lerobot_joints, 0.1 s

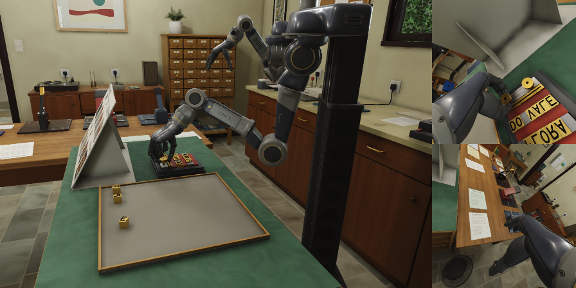R joints 93 72 -43 122 75 -108 27, 340 -401 312, 0 0 -100, 97 -26 0, 96, tips 15 -12 123, 21 106 124, 4 106 125, -13 107 122, -28 104 102. L joints -12 16 1 101 -16 -83 24, 511 166 52, 0 0 -100, -96 -28 0, 19, tips 15 -29 124, 24 -63 125, 6 -63 125, -10 -43 56, -22 -42 51. Torso joints 582. Base. Camera 297 1156 446, 3 -95 -32, -100 -4 2
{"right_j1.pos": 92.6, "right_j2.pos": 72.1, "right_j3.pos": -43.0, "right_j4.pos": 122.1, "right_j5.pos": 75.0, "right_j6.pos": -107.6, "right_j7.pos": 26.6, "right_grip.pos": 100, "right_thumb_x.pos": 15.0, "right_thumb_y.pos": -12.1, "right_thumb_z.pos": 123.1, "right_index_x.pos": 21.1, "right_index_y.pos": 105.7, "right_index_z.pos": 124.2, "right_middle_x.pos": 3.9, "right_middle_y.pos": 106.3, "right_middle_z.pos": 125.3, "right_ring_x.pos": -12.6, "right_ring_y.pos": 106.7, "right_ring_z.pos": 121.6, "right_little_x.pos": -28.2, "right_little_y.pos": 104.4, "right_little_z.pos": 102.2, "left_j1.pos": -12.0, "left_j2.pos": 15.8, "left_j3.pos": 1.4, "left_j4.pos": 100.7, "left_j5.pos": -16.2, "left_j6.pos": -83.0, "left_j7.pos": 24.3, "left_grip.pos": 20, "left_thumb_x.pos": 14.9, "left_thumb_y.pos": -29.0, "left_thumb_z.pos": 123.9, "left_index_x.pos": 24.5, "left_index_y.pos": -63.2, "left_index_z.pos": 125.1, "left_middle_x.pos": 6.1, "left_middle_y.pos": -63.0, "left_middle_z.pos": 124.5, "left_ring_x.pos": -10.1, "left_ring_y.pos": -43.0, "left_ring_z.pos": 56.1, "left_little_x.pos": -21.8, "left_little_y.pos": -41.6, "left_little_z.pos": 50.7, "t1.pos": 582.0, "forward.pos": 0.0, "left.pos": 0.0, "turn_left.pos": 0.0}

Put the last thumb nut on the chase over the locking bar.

{"right_j1.pos": 92.6, "right_j2.pos": 72.1, "right_j3.pos": -43.1, "right_j4.pos": 122.1, "right_j5.pos": 74.9, "right_j6.pos": -107.6, "right_j7.pos": 26.6, "right_grip.pos": 100, "right_thumb_x.pos": 14.9, "right_thumb_y.pos": -12.0, "right_thumb_z.pos": 123.1, "right_index_x.pos": 21.1, "right_index_y.pos": 105.6, "right_index_z.pos": 124.2, "right_middle_x.pos": 3.9, "right_middle_y.pos": 106.3, "right_middle_z.pos": 125.3, "right_ring_x.pos": -12.6, "right_ring_y.pos": 106.7, "right_ring_z.pos": 121.6, "right_little_x.pos": -28.2, "right_little_y.pos": 104.3, "right_little_z.pos": 102.2, "left_j1.pos": -9.3, "left_j2.pos": 15.4, "left_j3.pos": 2.0, "left_j4.pos": 101.1, "left_j5.pos": -9.4, "left_j6.pos": -80.7, "left_j7.pos": 13.4, "left_grip.pos": 4, "left_thumb_x.pos": 16.4, "left_thumb_y.pos": -44.4, "left_thumb_z.pos": 119.2, "left_index_x.pos": 22.5, "left_index_y.pos": -53.3, "left_index_z.pos": 122.1, "left_middle_x.pos": 5.6, "left_middle_y.pos": -56.9, "left_middle_z.pos": 122.3, "left_ring_x.pos": -10.2, "left_ring_y.pos": -43.3, "left_ring_z.pos": 56.0, "left_little_x.pos": -21.2, "left_little_y.pos": -41.2, "left_little_z.pos": 50.9, "t1.pos": 582.1, "forward.pos": -0.1, "left.pos": 0.1, "turn_left.pos": 0.0}
